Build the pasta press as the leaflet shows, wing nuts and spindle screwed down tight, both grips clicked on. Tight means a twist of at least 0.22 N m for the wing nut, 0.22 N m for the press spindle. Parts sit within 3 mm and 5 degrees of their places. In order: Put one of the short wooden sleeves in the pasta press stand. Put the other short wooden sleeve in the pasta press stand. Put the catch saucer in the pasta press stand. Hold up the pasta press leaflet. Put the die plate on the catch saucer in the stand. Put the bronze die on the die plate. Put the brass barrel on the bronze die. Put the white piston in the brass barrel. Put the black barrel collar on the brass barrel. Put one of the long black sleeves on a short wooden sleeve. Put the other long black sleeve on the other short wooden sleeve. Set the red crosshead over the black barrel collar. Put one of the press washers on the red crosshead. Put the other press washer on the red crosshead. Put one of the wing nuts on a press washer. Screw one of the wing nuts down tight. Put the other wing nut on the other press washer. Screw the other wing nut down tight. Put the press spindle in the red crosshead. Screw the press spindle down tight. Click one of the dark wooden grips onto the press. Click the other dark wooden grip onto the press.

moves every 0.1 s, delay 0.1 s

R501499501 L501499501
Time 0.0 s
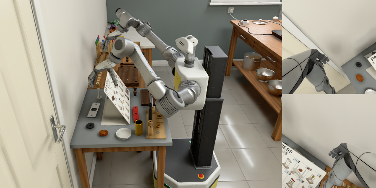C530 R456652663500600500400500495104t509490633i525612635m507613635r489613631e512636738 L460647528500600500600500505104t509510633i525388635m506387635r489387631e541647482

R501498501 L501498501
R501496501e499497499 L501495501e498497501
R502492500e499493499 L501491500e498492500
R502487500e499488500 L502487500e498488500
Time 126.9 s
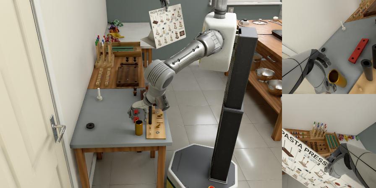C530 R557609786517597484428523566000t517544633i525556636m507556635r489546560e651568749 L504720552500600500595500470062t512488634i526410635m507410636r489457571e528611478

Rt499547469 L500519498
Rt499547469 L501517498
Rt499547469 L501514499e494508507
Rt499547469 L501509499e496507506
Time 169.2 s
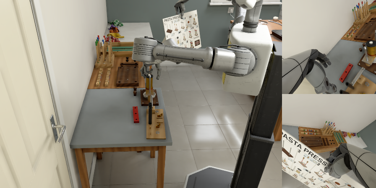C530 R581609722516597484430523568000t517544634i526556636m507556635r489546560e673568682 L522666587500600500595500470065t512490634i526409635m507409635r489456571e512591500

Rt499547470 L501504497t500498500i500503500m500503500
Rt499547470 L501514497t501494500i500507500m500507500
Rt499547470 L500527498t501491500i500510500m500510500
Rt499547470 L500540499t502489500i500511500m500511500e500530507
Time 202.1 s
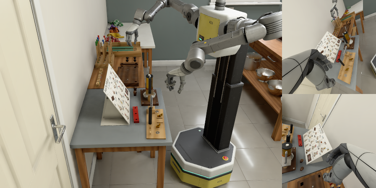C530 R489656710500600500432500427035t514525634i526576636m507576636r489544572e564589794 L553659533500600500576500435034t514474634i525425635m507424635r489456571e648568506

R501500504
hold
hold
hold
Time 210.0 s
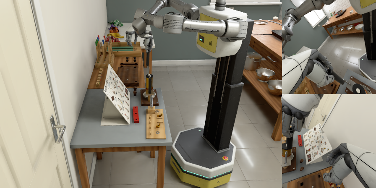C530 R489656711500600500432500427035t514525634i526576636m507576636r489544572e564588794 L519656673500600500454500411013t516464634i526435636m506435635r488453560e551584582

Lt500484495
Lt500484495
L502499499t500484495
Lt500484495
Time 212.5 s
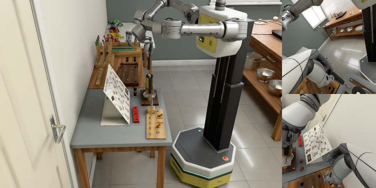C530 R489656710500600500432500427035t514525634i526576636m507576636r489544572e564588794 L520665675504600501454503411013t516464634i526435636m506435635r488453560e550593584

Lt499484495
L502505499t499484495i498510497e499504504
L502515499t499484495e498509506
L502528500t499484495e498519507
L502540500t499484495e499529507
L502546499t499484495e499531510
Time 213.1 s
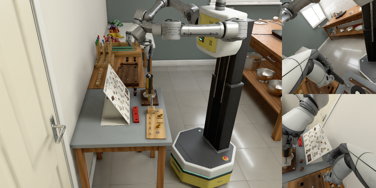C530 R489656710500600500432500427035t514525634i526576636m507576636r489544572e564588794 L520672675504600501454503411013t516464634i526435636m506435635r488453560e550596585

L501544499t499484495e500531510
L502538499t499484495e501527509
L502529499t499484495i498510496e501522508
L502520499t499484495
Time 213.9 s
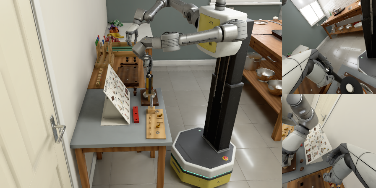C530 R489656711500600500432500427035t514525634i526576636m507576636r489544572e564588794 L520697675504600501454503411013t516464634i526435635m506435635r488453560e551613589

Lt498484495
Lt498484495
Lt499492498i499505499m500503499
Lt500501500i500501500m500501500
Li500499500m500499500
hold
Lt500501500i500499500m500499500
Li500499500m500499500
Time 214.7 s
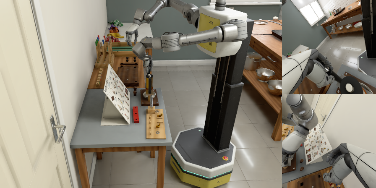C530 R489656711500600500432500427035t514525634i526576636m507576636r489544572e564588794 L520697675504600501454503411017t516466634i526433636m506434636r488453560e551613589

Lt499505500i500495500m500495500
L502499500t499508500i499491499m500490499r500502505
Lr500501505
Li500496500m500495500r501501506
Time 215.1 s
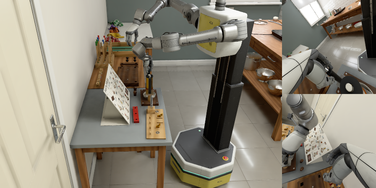C530 R489656710500600500432500427035t514525634i526576636m507576636r489544572e564588794 L520697675504600501454503411026t515470634i526428635m506429635r488454561e551613589

Lr501501506
hold
L502494499m500501500r500502504
L502486499
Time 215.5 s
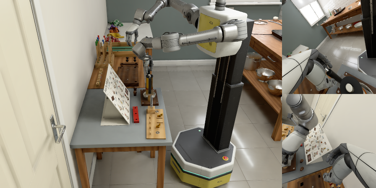C530 R489656710500600500432500427035t514525634i526576636m507576636r489544572e564588794 L520697675504600501454503411034t514474634i526424635m506423635r489455569e551613589

L501478499
L501471499e498481499
L501471499
L502477500
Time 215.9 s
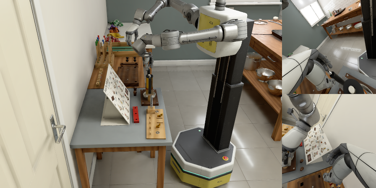C530 R489656710500600500432500427035t514525634i526576636m507576636r489544572e564588794 L520690675504600501454503411034t514474634i526424635m506424635r489457571e550607587

L502486500
hold
hold
L502499499
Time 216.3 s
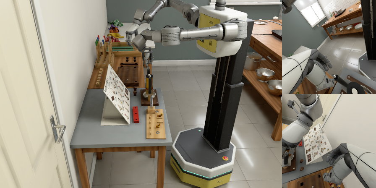C530 R489656711500600500432500427035t514525634i526576636m507576636r489544572e564588794 L520683675504600501454503411034t514474634i526424635m506424635r489457571e550603586

hold
Lt500501500i499498500m500501500
Lt499508501i498489502m500510494
Lt497521502i496476502m499524476
Lt495530500i493470500m500525460
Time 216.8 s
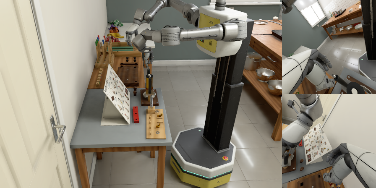C530 R489656710500600500432500427035t514525634i526576636m507576636r489544572e564588794 L520683675504600501454503411036t514476635i525421636m506427634r489457571e550603586

Lt496528498i494475497m501517455
Li494486497m501506473
Lm500502489
Lm500500494
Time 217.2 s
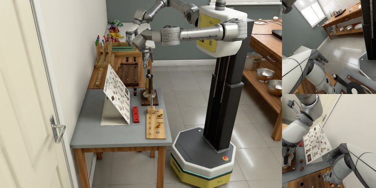C530 R489656710500600500432500427035t514525634i526576636m507576636r489544572e564588794 L520683675504600501454503411071t509508634i518389635m507453586r489457571e550603586

hold
L496502497500498500500t501495501i500504501
L486507492500496500500t501491501i500507501
L474514487500492500500t502489500i500509500e501514504
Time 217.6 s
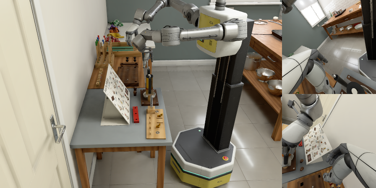C530 R489656711500600500432500427035t514525634i526576636m507576636r489544572e564588794 L519683674504600501455503411071t509509633i516391635m507453580r489457571e550604586

L464520482500488501500t502490500i500506499e500517507
L458524479500485502500t502491500e501520507
L455525477499484502500t502490500i500504499e502523511
L456526476499483502500t502489500i500507500e502524515
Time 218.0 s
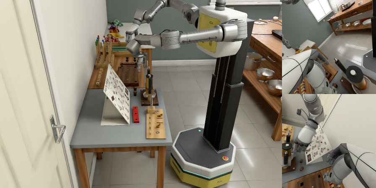C530 R489656710500600500432500427035t514525634i526576636m507576636r489544572e564588794 L505691668504600502469503405053t511496634i516402636m507453580r489457571e550610587

L456526475499482502500t502491500i500510500e504525519
L462528471499483503500t501496500i500505500e504525517
L470530465499484502500t500498500i500504500e506524512
L482531458499486502500t500501500i500501500e505522496
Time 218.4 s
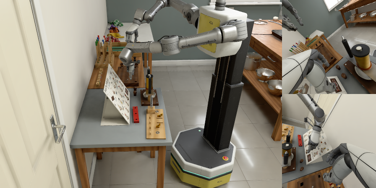C530 R489656711500600500432500427035t514525634i526576636m507576636r489544572e564588794 L487703657502600501493501400037t513485634i516411636m507453580r489457571e552620593

L495531453499489502500t500497500i500506500m500500499r500500499e505519480
L507530450499493502500t500502500i500501500m500500501r500500501e507515466
L517527451
L522526452t500495499i500507499m500500499r500499500
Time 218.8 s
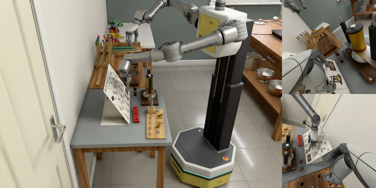C530 R489656710500600500432500427035t514525634i526576636m507576636r489544572e564588794 L483716639501600500508500400034t513484634i516414636m507453580r489457571e554627584

L523525452t500501500i500501500m500500499r500499500
L524524454t500499500i500502500e514513467
L523524455i500497500m500500501e514512472
L519523464r500501500e512514482
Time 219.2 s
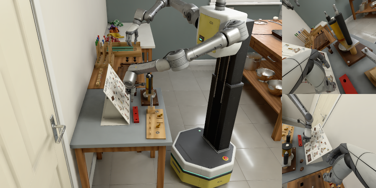C530 R489656710500600500432500427035t514525634i526576636m507576636r489544572e564588794 L491727619500600500509500400034t513484634i516416635m507453579r489456571e560632566

L512521478e508517496
L506515491e503514506
L503507498
hold
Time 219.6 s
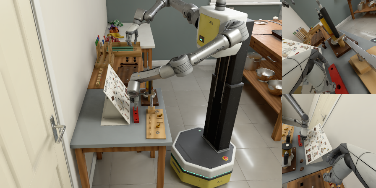C530 R489656710500600500432500427035t514525634i526576636m507576636r489544572e564588794 L497736609500600500509500400034t513484634i516415635m507453580r489457571e564637561

hold
L501498499
L501502499500499500500
L500509500500497500500
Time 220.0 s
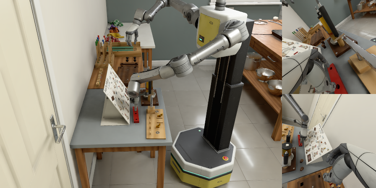C530 R489656710500600500432500427035t514525634i526576636m507576636r489544572e564588794 L497737609500600500509500400034t513484634i516415635m507453580r489457571e564637562

L500514501500496500500
L501514501
L502510500
hold
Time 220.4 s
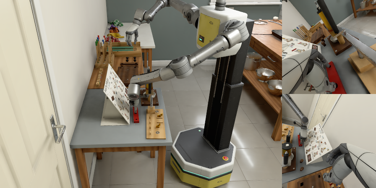C530 R489656710500600500432500427035t514525634i526576636m507576636r489544572e564588794 L496742609500600500513500401034t513484634i516415635m507453580r489457571e565641565

hold
Li500499501
hold
L503503500500502500500t500498501i500498501
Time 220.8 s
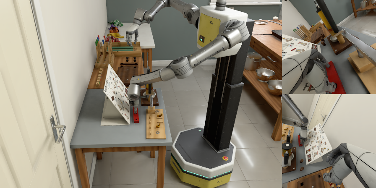C530 R489656710500600500432500427035t514525634i526576636m507576636r489544572e564588794 L496742609500600500513500401035t513485634i516416635m507453580r489457571e565642566

L506503501500505500500
L508503502499507500500
L511503503500509500500
L512503503501510499500t500498500i500502500
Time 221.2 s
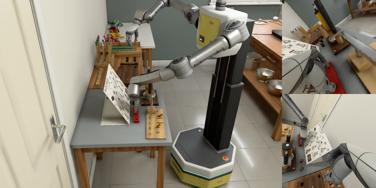C530 R489656711500600500432500427035t514525634i526576636m507576636r489544572e564588794 L497742610500600500507500400036t513485634i516414636m507453580r489457571e565642566

L513503503501510499500t500492499i501508499m500500498r500500499
L513503504501510499500t501486498i502513498m500500496r500500497
L513503504501510499500t501484498i502514498e498503511
L512502503501509499500t500490499i501506499m500500497r500500497
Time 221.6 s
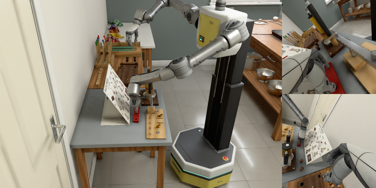C530 R489656710500600500432500427035t514525634i526576636m507576636r489544572e564588794 L500742611500600499494499400030t513483634i516420635m507453578r489457570e565643567

L511501503501508500500t500494500i501504500m500500497r500500497
L509502502501506500500t500496500i501501501m500500497r500500497
Lt500497500i500499501m500500497r500500497
Lt500498499i500498500r500499498
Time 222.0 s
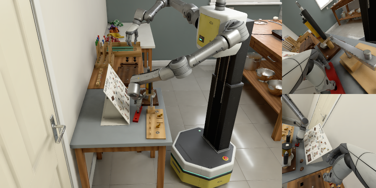C530 R489656710500600500432500427035t514525634i526576636m507576636r489544572e564588794 L503742612499600500484500401025t514480634i516425635m507453574r489457566e564642568

Lt500499499i500497500m500499500r500499500
Lm500500502r500499502
R501500495500502500500t500497500i500503500m500503500 L504497499t499500500i500496501m500500503
R500503487500506500500t499494500i500506500m500506500 L505489497m500500503r500500502
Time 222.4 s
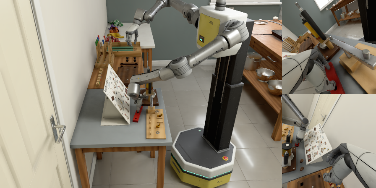C530 R489656710500600500432500427035t514525634i526576636m507576636r489544572e564588794 L503742612500600500483500401026t514480633i516424634m507452573r489456565e564643568

R499505478500511500500t499494500i500506500m500506500 L505480488500499500500t499502501i500493501m500500503r500500502
R499507472500515500500 L508474476500497500500m500500505r500501505
R498508468500518501500 L512471465500494500500t499504500i500495500e509474457
R498508466501519501500 L514469458500491500500i500497500e514470453
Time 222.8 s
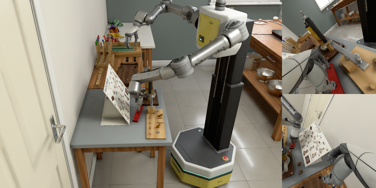C530 R488659703501600500422501437047t513519634i526582636m507582636r489544572e558604792 L505736607500600500484500401030t513482634i516417636m507453577r489456568e566637558

R498508467501519501500 L515467454500489499500t500502500e519469453
R498508468500519500500 L516466453501488499500e523471455
R498509469500519500500 L515466453501488500500e526471458
R498508469500518501500 L515466454500488500500e528472462
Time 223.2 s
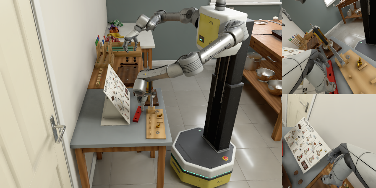C530 R487663690501600500408501461048t513519634i526583636m507583636r489544572e546624781 L511723589500600500499500400035t513484634i516414636m507453580r489457571e574623537

R498507471501515501500 L515467454500487499500e529473466
R499506477501511500500 L516467454500486499500e531472469
R500504485501507500500 L518467455501486499500e531473472
L520466456501487500500e534473474
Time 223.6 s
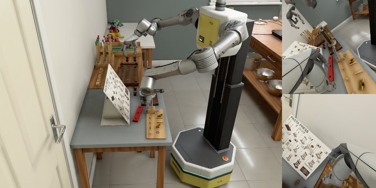C530 R485666678501600500402501482048t513519634i526583636m507583636r489544572e535636766 L516710570500600500518500402034t513484634i516414636m507453580r489457571e587610522

R502500499 L524466458500486500500e537473476
L526465460500486500500e540471478
L530467463500486499500e541473481
L532467465500486499500e544471484
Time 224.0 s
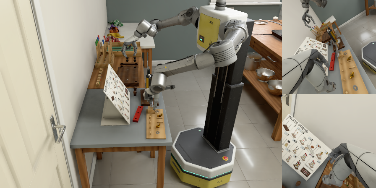C530 R485666676500600501401500484048t513519634i526583636m507583636r489544572e534637764 L526696553499600500537500407034t513484634i516414636m507453580r489457571e604597511

L534467467500486499500e545472487
L536466469500487500500e547472490
L538467470500487500500
L538467470500487499500
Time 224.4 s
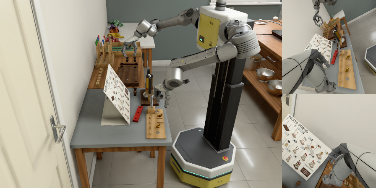C530 R485666676500600501401500484048t513519634i526583636m507583636r489544572e534638764 L539682539499600500555500416034t513484634i516414636m507453580r489457571e624585505

L538467469500487499500
L537467469500488499500
L537468470500489500500
L536469472500490500500
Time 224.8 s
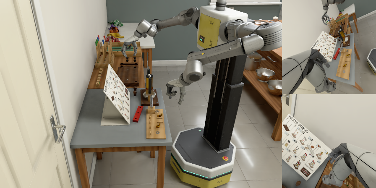C530 R485666676500600501401500484048t513519634i526583636m507583636r489544572e534638764 L555668526500600500570500428034t513484634i516414636m507453580r489457571e647576504

L530473476500492499500
L522480482501494499500
L513488490501496499500
L505494496
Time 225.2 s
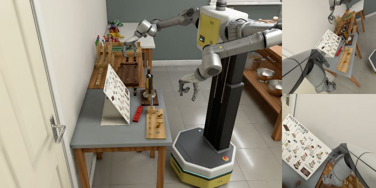C530 R486666676500600501401500484048t513519634i526583636m507583636r489544572e534638764 L567658516499600500578501437034t513484634i516414636m507453580r489457571e665573507

L501498500
hold
hold
hold
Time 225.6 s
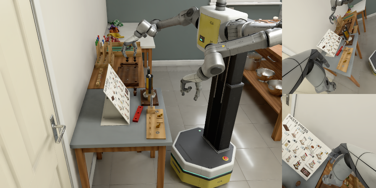C530 R485666676500600501401500484048t513519634i526583636m507583636r489544572e534638764 L568656514500600501579500439034t513484634i516414636m507453580r489457571e666573507

hold
R500500502 L500499502
hold
hold
hold
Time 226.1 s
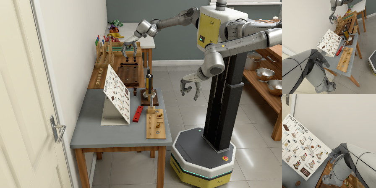C530 R485666676500600501401500484048t513519634i526583636m507583636r489544572e534638764 L568656515500600501579500439034t513484634i516414636m507453580r489457571e666573507

hold
B500502499
B502507497
B503515494
B505524491
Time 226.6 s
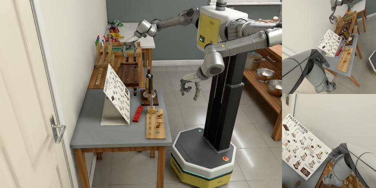C530 R485666676500600501401500485048t513519634i526583636m507583636r489544572e535638763 L568656514500600500579500438034t513484634i516414636m507453580r489457571e666573506

B507533487
L503501497 B510540484
B511547482
B512553480
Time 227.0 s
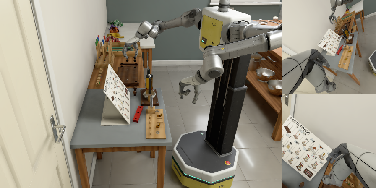C530 R488666669500600501401500488048t513519634i526583636m507583636r489544572e540638754 L565656504500600500576500436034t513484634i516414636m507453580r489457571e662573493

B513559477
B515563475
B516567474
B516569473
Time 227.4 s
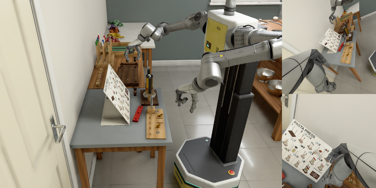C530 R492666655500600501400500494048t513519634i526583636m507583636r489544572e550638737 L559656486500600500572500431034t513484634i516414636m507453580r489457571e655573468

B517570472
B517572472
B517571473
B516570473
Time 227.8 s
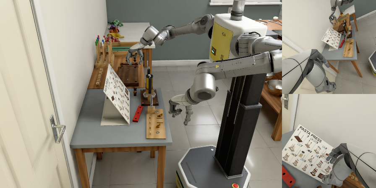C530 R496666637500600501400500502048t513519634i526583636m507583636r489544572e560638714 L549656463500600501566500425034t513484634i516414636m507453580r489457571e644573438

B516567474
B515563475
B514559477
B512554479
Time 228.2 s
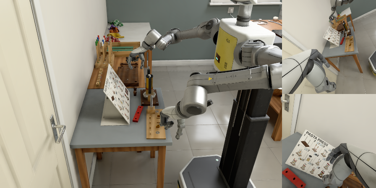C530 R499666620500600501400500510048t513519634i526583636m507583636r489544572e568638692 L538657442500600501561500420034t513484634i516414636m507453580r489457571e631573411

B511548481
B509540484
B508533487
B506525490
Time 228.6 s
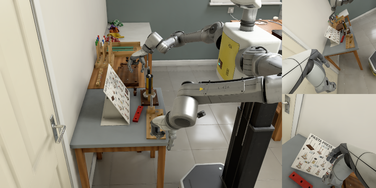C530 R500666607500600501401500515048t513519634i526583636m507583636r489544572e573638676 L529657428500600501556500417034t513484634i516414636m507453580r489457571e620573391

B504517493
B501509497
hold
hold
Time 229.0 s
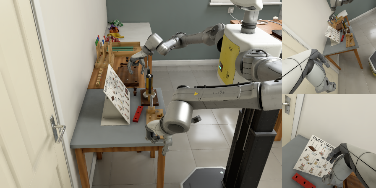C530 R500666603500600501402500518048t513519634i526583636m507583636r489544572e575638670 L525657422500600501554500416034t513484634i516414636m507453580r489457571e616573384

hold
hold
hold
hold
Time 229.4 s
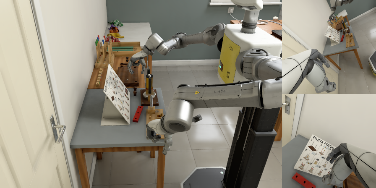C530 R500666603500600501402500517048t513519634i526583636m507583636r489544572e575638670 L526656423500600500554500416034t513484634i516414636m507453580r489457571e616573384

hold
hold
hold
hold
